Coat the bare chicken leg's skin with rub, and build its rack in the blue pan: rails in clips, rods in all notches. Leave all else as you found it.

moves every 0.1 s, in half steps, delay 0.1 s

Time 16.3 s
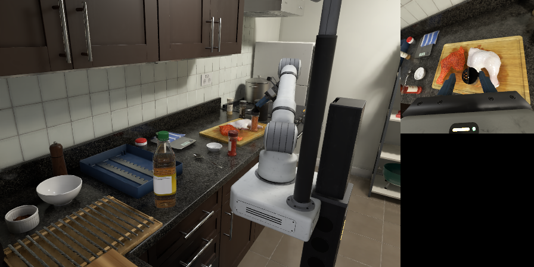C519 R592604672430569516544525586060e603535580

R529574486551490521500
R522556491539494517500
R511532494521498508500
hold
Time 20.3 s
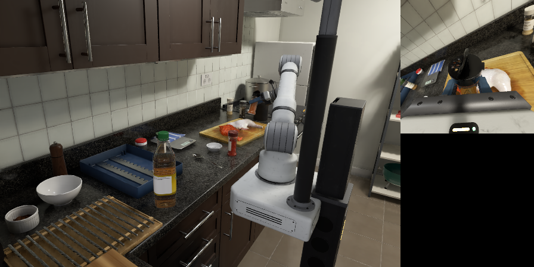C519 R579598676417543536554545571042e602531577

R466476517428540551500
R462486519426538551500
R461494521427534553500
R461494521427532553500
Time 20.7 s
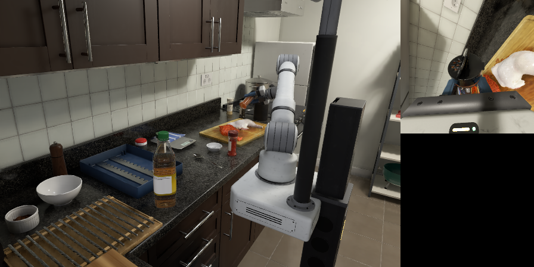C519 R571594681414530541538592511042e598531578

R461496521427530553500
R460496519425528556500
R460496519426524557500
R464494518426522557500
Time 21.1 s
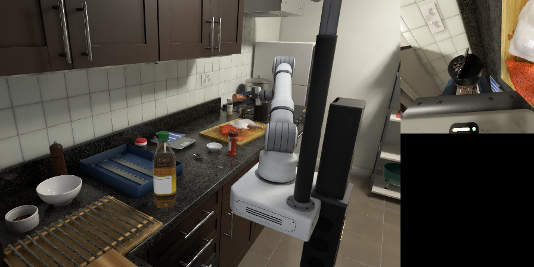C519 R563593685413520546502592462042e596533580

R469494516426518557500
R473496513426516557500
R478496511427514559500
R482494510429512559500
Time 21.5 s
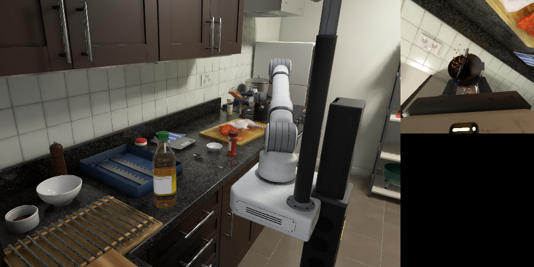C519 R556592689414508550458543420042e592536583

R489494506439508551500
R497496503454504540500
R500498500476502523500
hold
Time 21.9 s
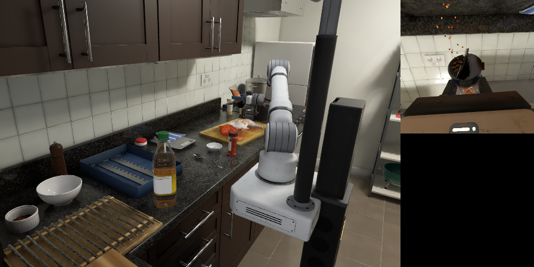C519 R555592690415500552448502415042e591537584

hold
hold
R497500497
R477504476
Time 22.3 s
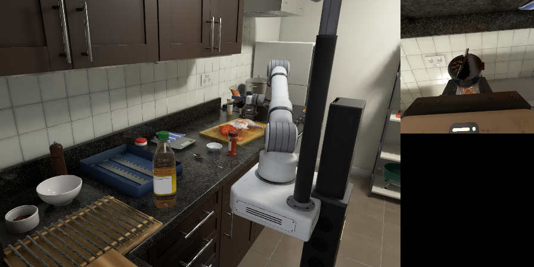C519 R554592689415500552448500415042e591537584

R459518458
R466576467
R483616493
R477532526
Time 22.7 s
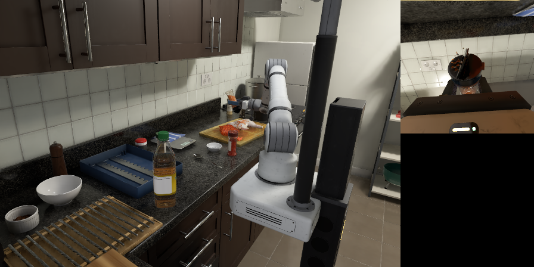C519 R548602683415500553447501415042e588536584

R458422539
R463466522
R485572513
R484534535
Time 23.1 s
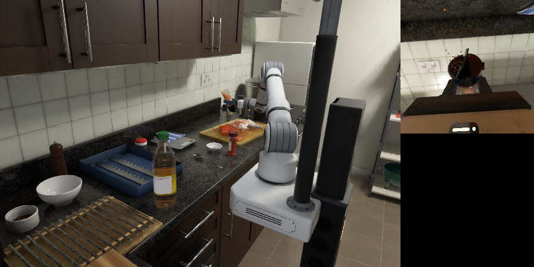C519 R542602688415500552448501415042e585540586

R467428546
R471470528
R499574511
R540526500
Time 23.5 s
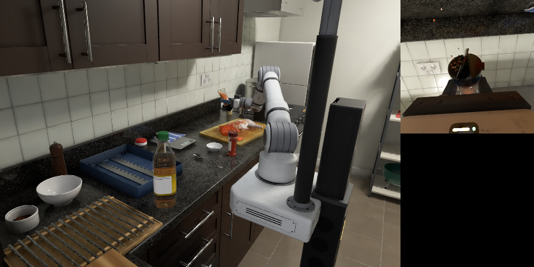C519 R537603695415500552448501415042e582545590

R566410483
R555454474
R522574495
R491544538
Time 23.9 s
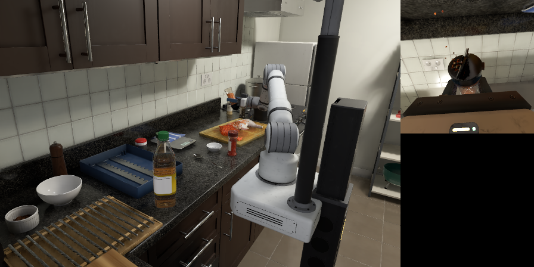C519 R548600692415500553447501415042e587543588

R486434553
R493470532
R506576517
R532536528
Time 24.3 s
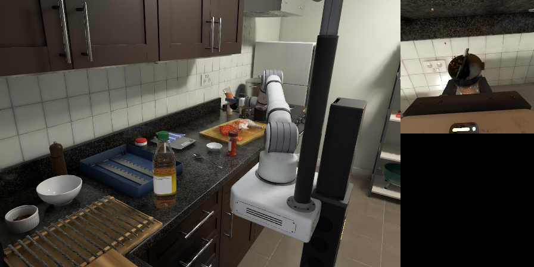C519 R546602700415500552448501415042e586550591

R554424531
R547466516
R520576504
R500534479
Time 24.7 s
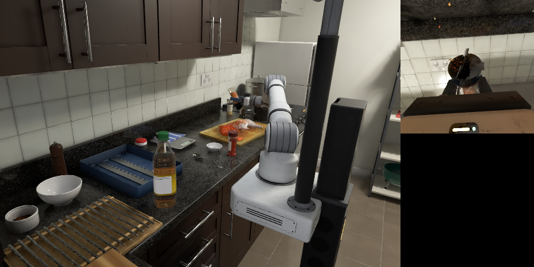C519 R554602705415500552448501415042e590556593

R500418448
R504458448
R507576483
R530544522
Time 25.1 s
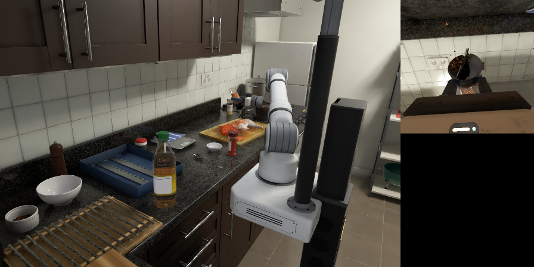C519 R555600697415500553447501415042e591548590

R552432525
R547468508
R518578511
R494540540
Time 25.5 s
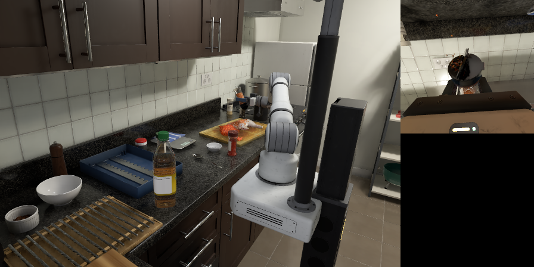C519 R563601701415500552448501415042e595553591

R489428552
R495468531499500498500
R504578513
R530536503
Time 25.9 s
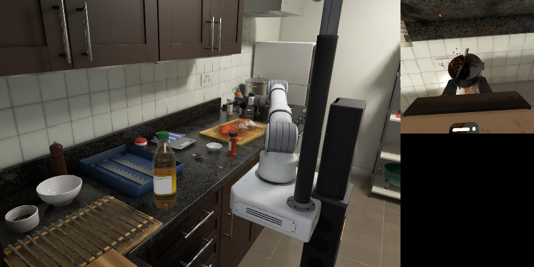C519 R562602709415501552448500415042e595562594

R553426487
R544464481
R520580491
R519540488
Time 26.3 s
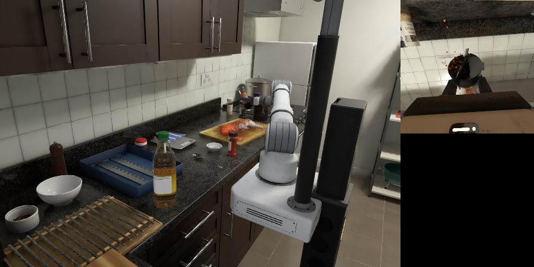C519 R570601707415500552448500415042e599562594

R535430459
R532464456
R513586483
R511582496
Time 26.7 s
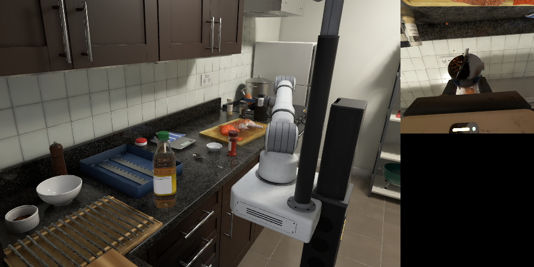C519 R576602700415500553447501415042e602557591

R526488475
R536450457
R536478463
R534472470
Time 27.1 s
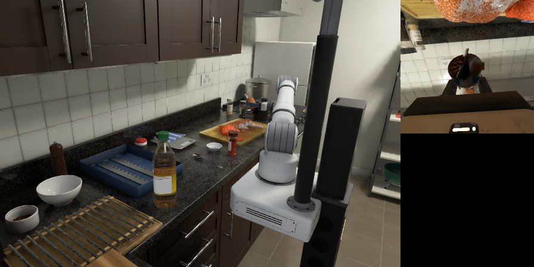C519 R581603695415500553447500415042e605556590

R531452467
R522522476
R503600497
R471530522
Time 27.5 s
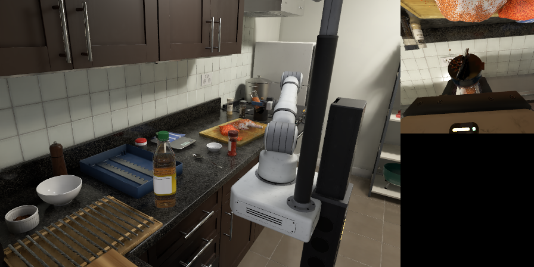C519 R587605690415500552448500415042e608551586

R450418527
R458464513
R480574509
R466528517
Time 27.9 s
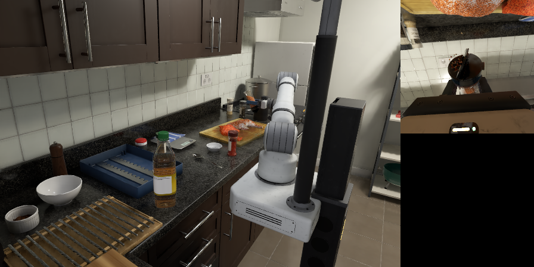C519 R579604694415501552448500415042e605552588

R436402516
R446386503
R482460502
R504506505
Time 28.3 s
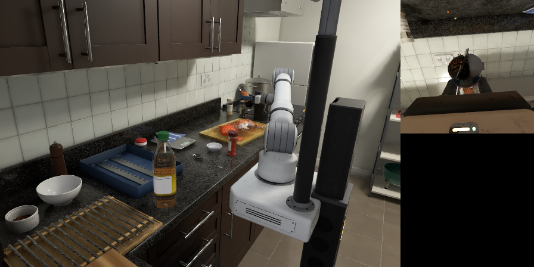C519 R569592696415501552448500415042e599547588

hold
R499500496
R503558501
R501620502
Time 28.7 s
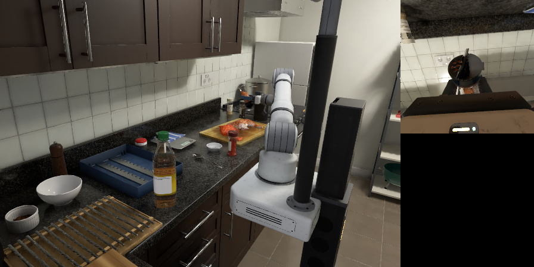C519 R570594697415500552448500415042e599547588

R475552489
R448426477
R453444473
R482566485
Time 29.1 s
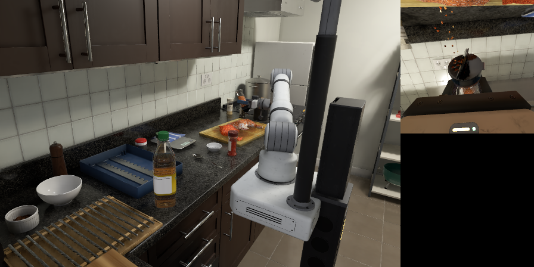C519 R563596694415500552448501415042e597548588

R505556482
R506440452
R501448443
R500568473
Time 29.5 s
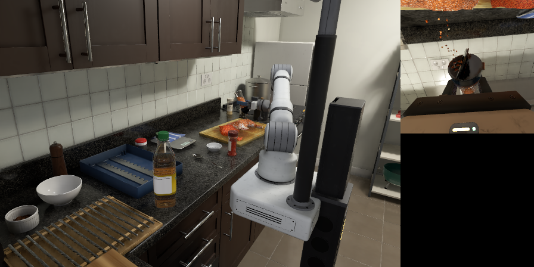C519 R563596686415500553447501415042e596542586

R484558497
R462436481
R464444467
R485568486
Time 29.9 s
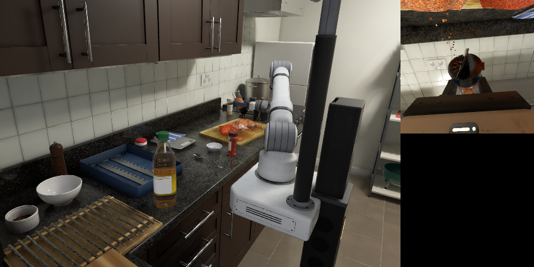C519 R558596682415500552448501415042e594538584

R501582510
R499482504
R499432490
R503466495
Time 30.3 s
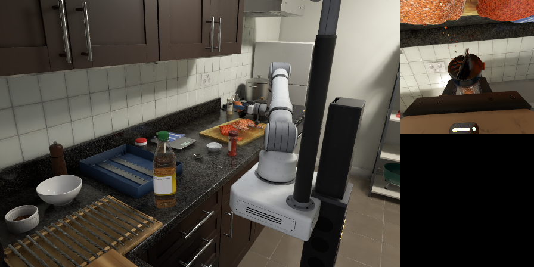C519 R557602681415500552448500415042e593540585

hold
hold
hold
R500500500
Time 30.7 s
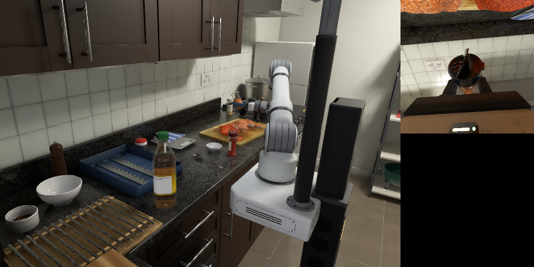C519 R557600681415500552448500415042e593537584

hold
R498500501
R500500500
hold
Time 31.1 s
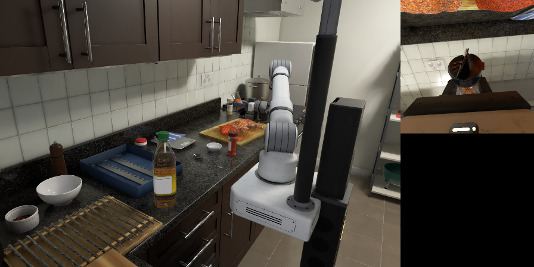C519 R557601682415500552448500415042e593538584

hold
hold
R519502515
R540504531
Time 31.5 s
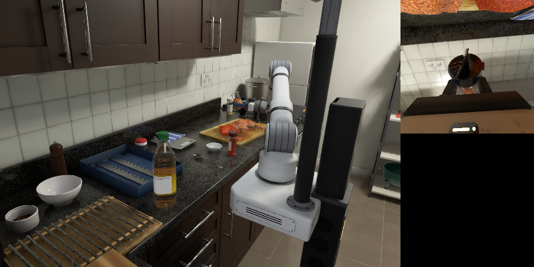C519 R557601682415500552448500415042e593538584

R548506539
R548500537
R545472536
R545458534
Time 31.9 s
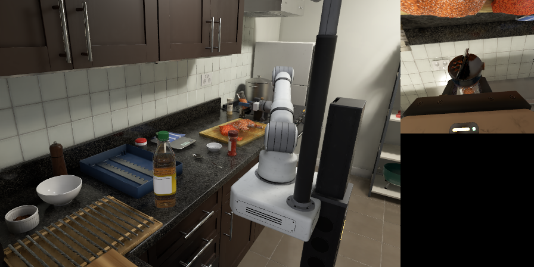C519 R567601690415500552448500415042e598545587

R528528522
R511604513
R501564523
R503472535
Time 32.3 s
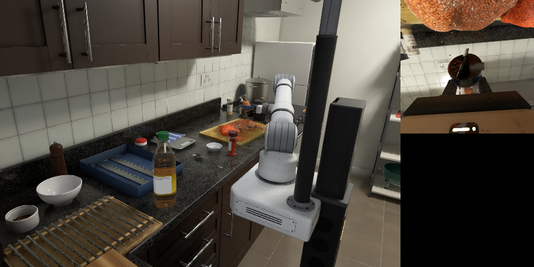C519 R572611695415500552448499415042e601554590

R504444539
R506474544
R505468549
R505452542
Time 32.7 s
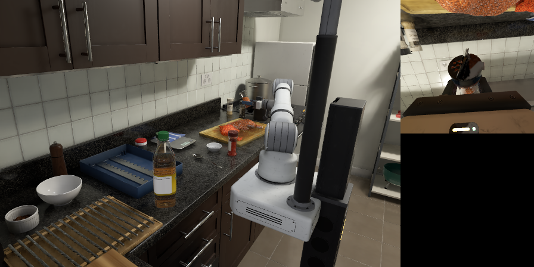C519 R573602704415500552448500415042e601560592

R504520524
R501602510
R499560504
R499462498
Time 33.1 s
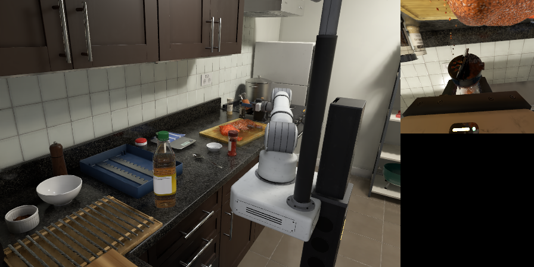C519 R574611709415500552448499415042e601572595

R500434494
hold
hold
hold
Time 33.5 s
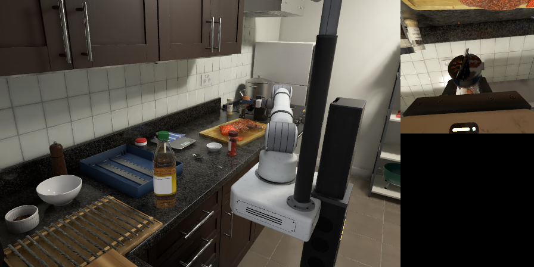C519 R574602709415500552448500415042e601568594

hold
hold
R500500500
R501496497
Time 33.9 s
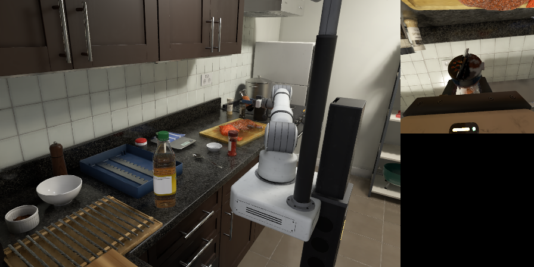C519 R574602709415500552448500415042e601568594

hold
hold
hold
R475500489
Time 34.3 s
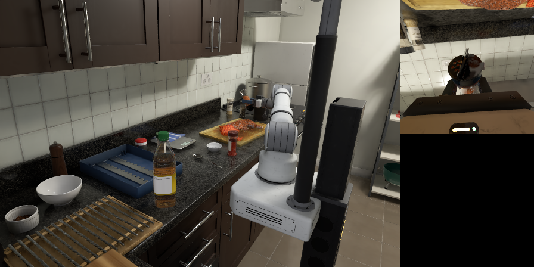C519 R574602709415500552448500415042e601568594

R451500480
R438500476
R442500477
R445500478
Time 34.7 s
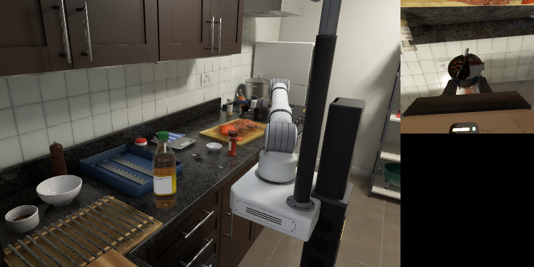C519 R564602705415500552448500415042e597560593

R442500477
R441500475
R442500477
R442500477
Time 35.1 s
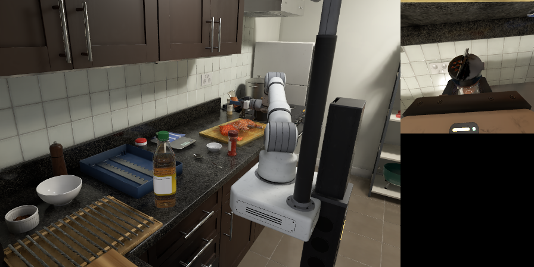C519 R550602699415500552448500415042e589551591

R442496477
R442466477
R448452477
R468524485
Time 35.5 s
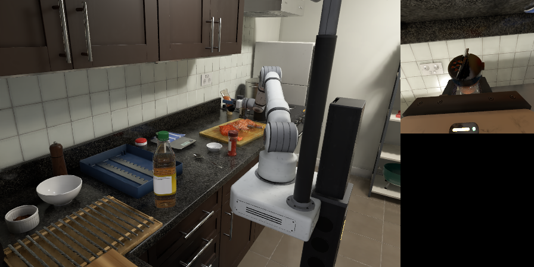C519 R538597694415500552448500415042e582542588

R491602492
R518562486
R538460467
R547404451
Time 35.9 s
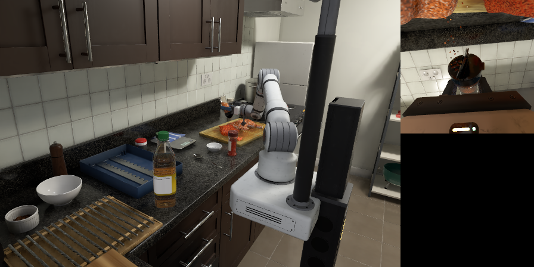C519 R540604690415500552448500415042e584544588

R547430457
R527530479
R508604493
R500556500
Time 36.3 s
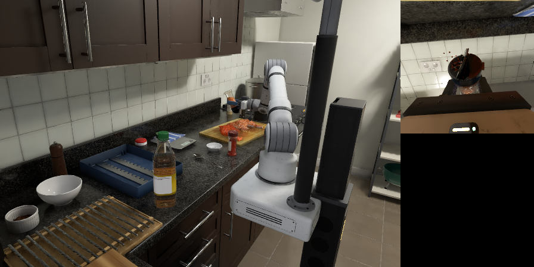C519 R547606684415500552448500415042e587542587

R500464500
R500438494
hold
R500502506
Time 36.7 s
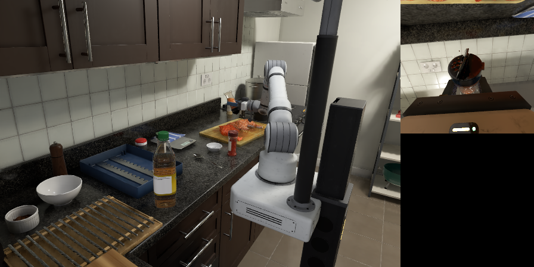C519 R547600684415500552448500415042e587538585

hold
hold
hold
R500500500
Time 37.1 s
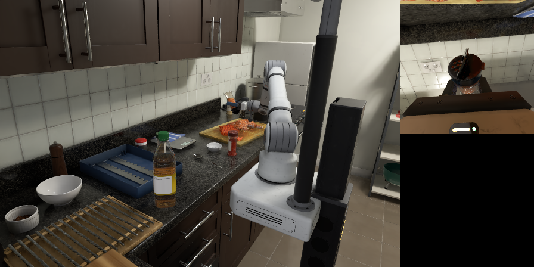C519 R547600684415500552448500415042e587538585

hold
hold
R502500499524498482500
R506502498547496462500
